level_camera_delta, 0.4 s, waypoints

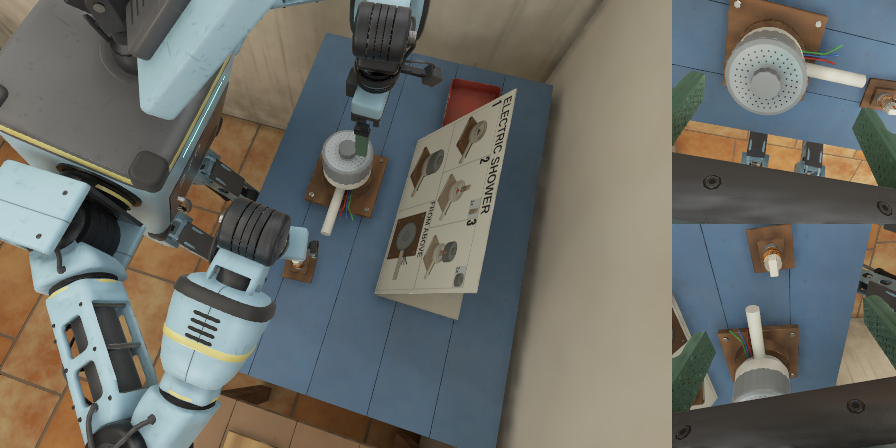R -108 671 203, -1 98 20, -99 -3 11, 110. L 55 628 427, 0 100 0, -31 0 -95, 110. Base. Camera 920, -1 94 34, 100 1 0

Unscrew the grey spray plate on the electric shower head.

R500502512485504499500 L500500500 B500500500
